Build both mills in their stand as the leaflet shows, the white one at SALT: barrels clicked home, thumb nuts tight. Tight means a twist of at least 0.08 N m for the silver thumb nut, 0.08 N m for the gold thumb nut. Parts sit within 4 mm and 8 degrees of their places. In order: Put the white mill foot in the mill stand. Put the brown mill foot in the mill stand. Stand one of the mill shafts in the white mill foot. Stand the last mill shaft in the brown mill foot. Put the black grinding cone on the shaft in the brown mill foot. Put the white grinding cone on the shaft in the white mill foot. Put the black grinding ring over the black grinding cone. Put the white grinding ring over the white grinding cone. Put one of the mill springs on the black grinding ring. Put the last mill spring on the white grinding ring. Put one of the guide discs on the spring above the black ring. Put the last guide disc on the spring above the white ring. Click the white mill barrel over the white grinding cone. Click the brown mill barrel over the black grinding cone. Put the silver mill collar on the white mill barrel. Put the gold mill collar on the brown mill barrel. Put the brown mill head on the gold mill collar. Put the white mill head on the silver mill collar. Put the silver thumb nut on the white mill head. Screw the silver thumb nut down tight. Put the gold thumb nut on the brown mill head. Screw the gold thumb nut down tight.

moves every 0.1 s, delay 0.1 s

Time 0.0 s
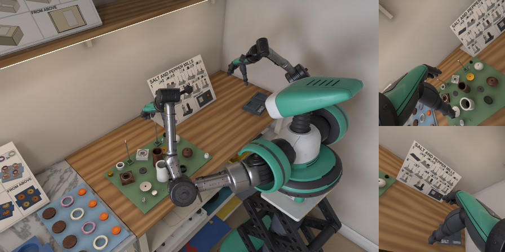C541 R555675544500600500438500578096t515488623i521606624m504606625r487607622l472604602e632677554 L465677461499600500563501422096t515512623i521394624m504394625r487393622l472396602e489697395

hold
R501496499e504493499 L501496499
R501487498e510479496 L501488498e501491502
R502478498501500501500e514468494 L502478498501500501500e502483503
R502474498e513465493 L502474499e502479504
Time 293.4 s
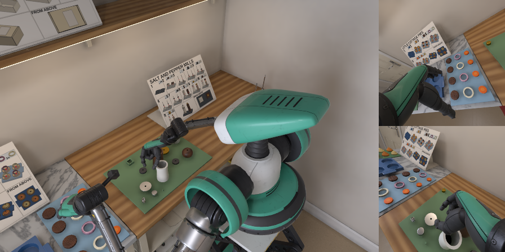C541 R452723442486590459406501534015t515525624i515568626m507543574r490540566l478539559e552705501 L412696368499600500588501453096t515512623i521394624m504394625r487393622l472396602e470713316

R487534461500491501500
R491535470500495500500e489513484
R495529481e495510489
R498519490
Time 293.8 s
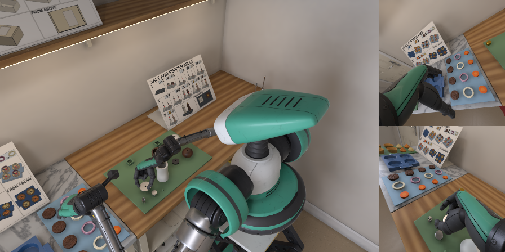C541 R448736427490590458403501523015t515525624i515568626m507543574r490540566l478539559e544710493 L412696368499600500588501453096t515512623i521394624m504394625r487393622l472396602e469713316

hold
R500502499
hold
hold
hold
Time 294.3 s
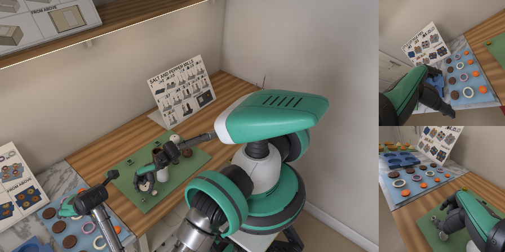C541 R447740425490590458403500524015t515525624i515568626m507543574r490540566l478539559e544712491 L412696368499600500588501453096t515512623i521394624m504394625r487393622l472396602e470713316

R500507496
R499514492
R499517490499499501500
R498515492
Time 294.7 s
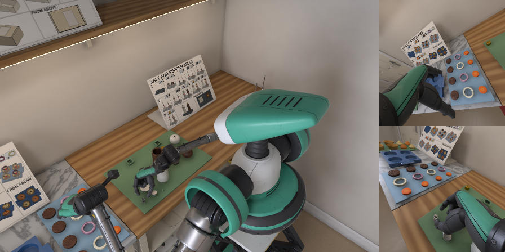C541 R447744423490590457403500524015t515525624i515568626m507543574r490540566l478539559e544713489 L412696368499600500588501453096t515512623i521394624m504394625r487393622l472396602e470713316

R499514495500500500500
R500510498
R501506500
hold
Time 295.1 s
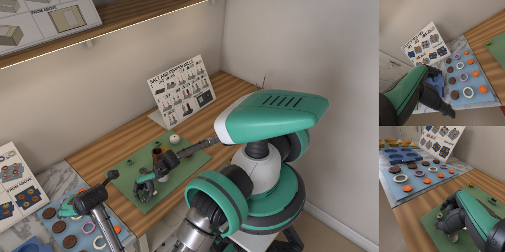C541 R446749421490590457403500523015t515525624i515568626m507543574r490540566l478539559e544716487 L412696368499600500588501453096t515512623i521394624m504394625r487393622l472396602e470713316

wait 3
Rt500504500i500495500
hold
Ri500495500
Rt499503500i500494500
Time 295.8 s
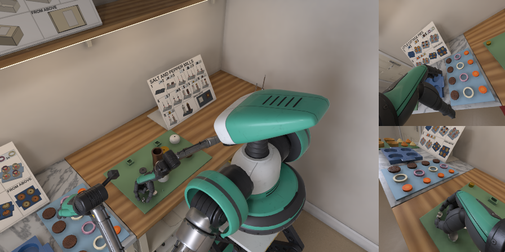C541 R447749422490590457403500523011t516528624i515565626m507543574r490540566l478539559e544716487 L412696368499600500588501453096t515512623i521394624m504394625r487393622l472396602e470713316

Rt499503500i500494500
Ri501494500
Rt500503501i501494500
Rt500504501i501494500
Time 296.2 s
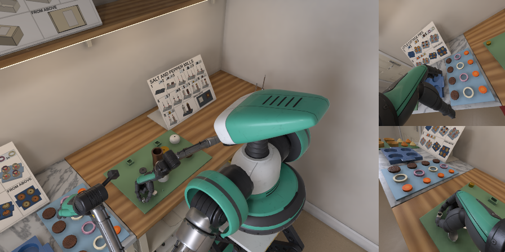C541 R447749422490590457403500523005t515531624i516559626m507543574r490540566l478539559e544716487 L412696368499600500588501453096t515512623i521394624m504394625r487393622l472396602e470713316

Rt501503499i501496498r500500499
Rt501504498m500500497r500500497l501500498
Ri500497498
Rm500500497r500500497l501500497
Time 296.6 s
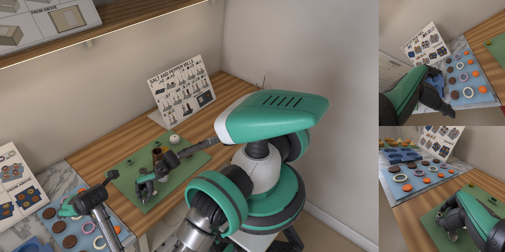C541 R447749422490590457403500523003t515531625i517556626m507543573r490540565l478539559e544716487 L412696368499600500588501453096t515512623i521394624m504394625r487393622l472396602e470713316

R500498500t500503499m500500497
R500495500
R500491500
R500486500r500501499l500501499
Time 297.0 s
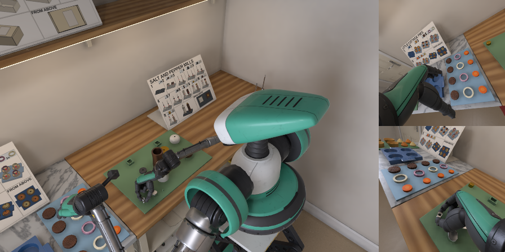C541 R447749422490590457403500523003t515532624i516557625m507544570r490540562l479539556e544716487 L412696368499600500588501453096t515512623i521394624m504394625r487393622l472396602e470713316

R500482500
R500478500e495489504
R500482500
R500490500
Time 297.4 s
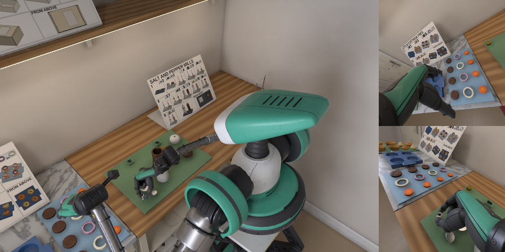C541 R447743422490590457403500523003t515531624i516557625m507543569r490541561l479540555e543713488 L412696368499600500588501453096t515512623i521394624m504394625r487393622l472396602e470713316

hold
hold
hold
R501488502500501500500
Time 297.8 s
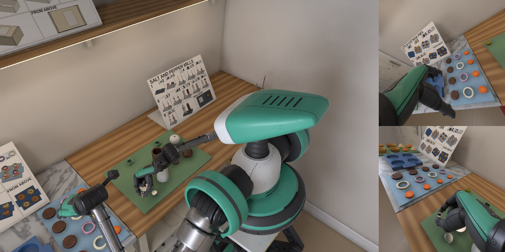C541 R446739422490590457403500523003t515532624i516557625m507543569r490541561l479540555e542712489 L412696368499600500588501453096t515512623i521394624m504394625r487393622l472396602e470713316

R503476506500502500500
R510469519500507500500
R517469533500512500500
R523477543500516500500e524493525
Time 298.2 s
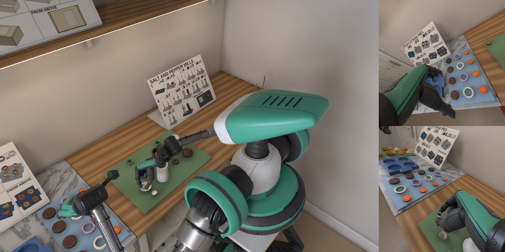C541 R449729427486590458405500530003t515531624i516557625m507543569r490541561l479540555e543710491 L412696368499600500588501453096t515512623i521394624m504394625r487393622l472396602e470713316

R527486548500517500500
R528490551500518499500
R527490551500519499500
R527491550500519499500
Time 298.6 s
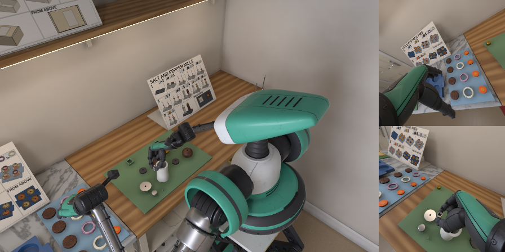C541 R460723447476590463415500553003t515532624i516557625m507543569r490541561l479540555e555708501 L412696368499600500588501453096t515512623i521394624m504394625r487393622l472396602e469713316

R527491550500519499500e534493518
R527491551500518499500
R527490551501518500500
R527491550501519500500
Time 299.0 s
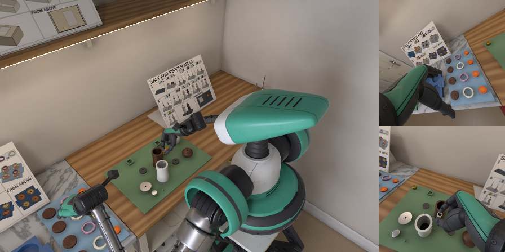C541 R470719468467589470432500574003t515532624i516557625m507543569r490541561l479540555e569706508 L412696368499600500588501453096t515512623i521394624m504394625r487393622l472396602e469713316

R527491550500519499500
R528491550500519499500e532489508
R529491549500519499500e532487507
R531491548500519499500e532487505
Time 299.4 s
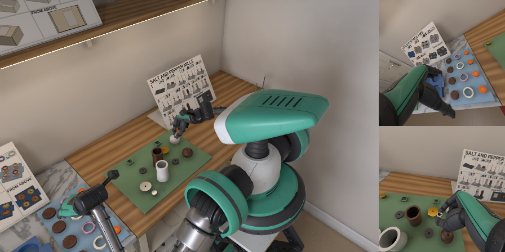C541 R481715490460590480455500589003t515532624i516557625m507543569r490541561l479540555e583703512 L412696368499600500588501453096t515512623i521394624m504394625r487393622l472396602e469713316

R532491546500519499500e532488504
R533492545501519500500
R534492544501519500500
R536492543500519499500
